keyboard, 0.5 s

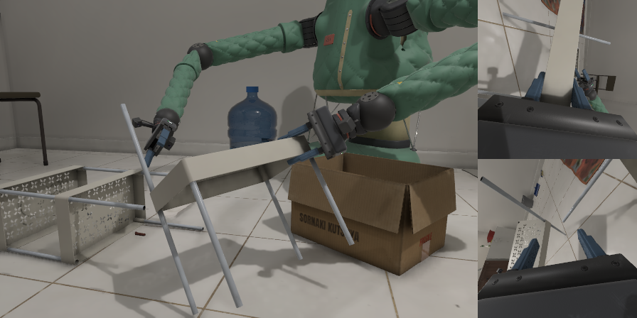R -245 170 986, -1 36 -93, -59 75 30, 76. L 113 133 802, -90 43 9, -36 -85 39, 46. Camera 461, 0 19 98, 100 1 0

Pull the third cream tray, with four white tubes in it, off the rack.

R> d31 f13 s38 k7 e3 l12 L> d15 f22 s14 i10 e6 j8 x10
